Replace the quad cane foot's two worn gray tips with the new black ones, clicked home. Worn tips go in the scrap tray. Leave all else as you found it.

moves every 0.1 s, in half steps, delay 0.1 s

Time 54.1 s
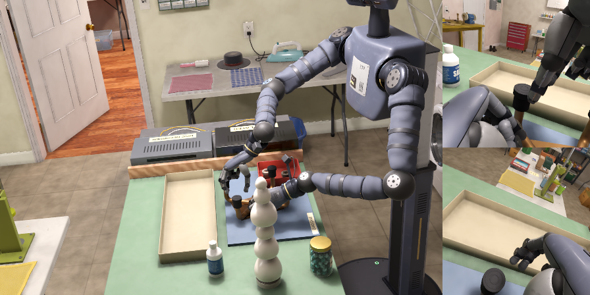C527 R488753667497597476401499511050t515515625i524579626m506579626r490540566l479539559e529701758 L499769664443566549575518564000t521456580i518455623m506456574r490460566l478461560e611726611

R519444572 L541416458e536438442
R515458556 L546432448e547436446
R511474537 L547446446e551434453
R506488517 L539462456
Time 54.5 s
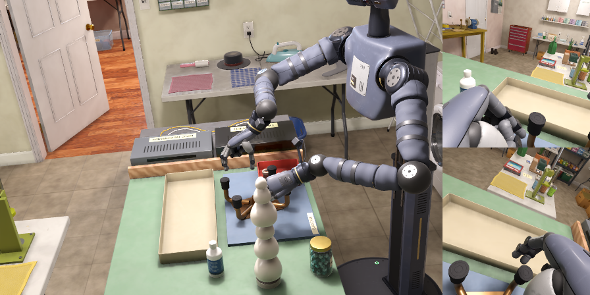C527 R492739684497597476401499511075t515502625i524592626m506592626r490540566l479539559e525697773 L509748655443566549575518564000t521456580i518452624m506456574r490460566l478461560e619712599

L526478469
L511492485
hold
L500500500
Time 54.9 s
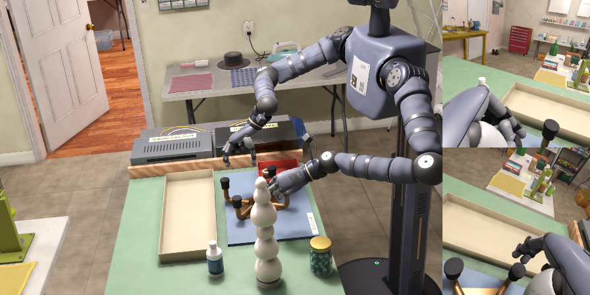C527 R493737686497597476401500511076t515501625i524592626m506592626r490540566l479539559e525696775 L515742647443566549575518564000t521456580i518452624m506456574r490460566l478461560e626704593

hold
hold
hold
R502500500
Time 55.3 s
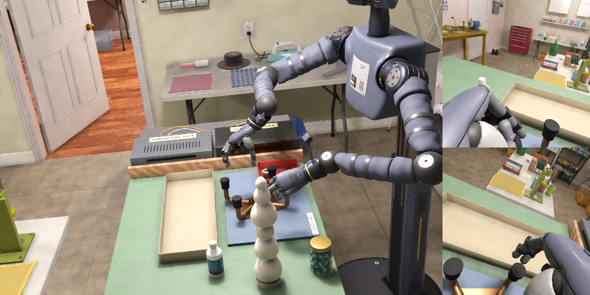C527 R493737686497597476401500511075t515501625i524592626m506592626r490540566l479539559e525696775 L515742647443566549575518564000t521456580i518452624m506456574r490460566l478461560e626704593

R502498501
hold
hold
hold
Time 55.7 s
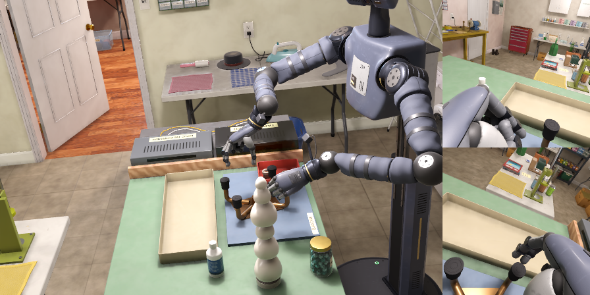C527 R493737686497597476401500511075t515501625i524592626m506592626r490540566l479539559e525696776 L515742647443566549575518564000t521456580i518452624m506456574r490460566l478461560e626704593

hold
hold
hold
hold
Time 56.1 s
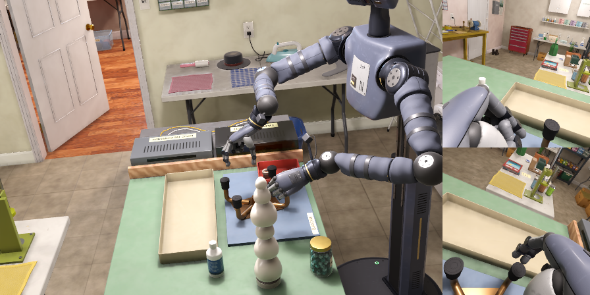C527 R493737686497597476401500511075t515501625i524592626m506592626r490540566l479539559e525696776 L515742647443566549575518564000t521456580i518452624m506456574r490460566l478461560e626704593

hold
hold
hold
hold
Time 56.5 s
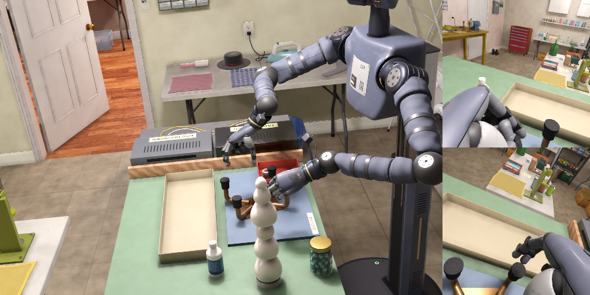C527 R493737686497597476401500511075t515501625i524592626m506592626r490540566l479539559e525696776 L515742647443566549575518564000t521456580i518452624m506456574r490460566l478461560e626704593

done
